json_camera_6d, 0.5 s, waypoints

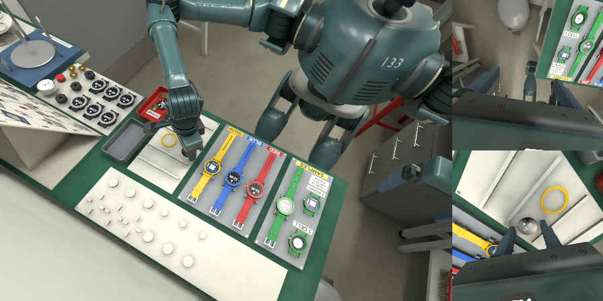R -110 -5 683, -9 46 89, -44 -82 38, 50. L 387 105 486, -9 46 88, -86 -49 17, 110. Base. Camera 622, 9 -46 -88
{"right": {"position": [-0.110, -0.005, 0.683], "rotation": [-0.895, 0.352, -0.274, -0.436, -0.818, 0.376], "gripper": 0.050}, "left": {"position": [0.387, 0.105, 0.486], "rotation": [-0.511, 0.739, -0.438, -0.855, -0.490, 0.171], "gripper": 0.110}, "base": [0.000, 0.000, 0.000]}

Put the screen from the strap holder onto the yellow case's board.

{"right": {"position": [-0.110, -0.003, 0.687], "rotation": [-0.895, 0.352, -0.273, -0.436, -0.818, 0.376], "gripper": 0.037}, "left": {"position": [0.387, 0.105, 0.486], "rotation": [-0.511, 0.739, -0.438, -0.855, -0.490, 0.171], "gripper": 0.110}, "base": [0.000, 0.000, 0.000]}
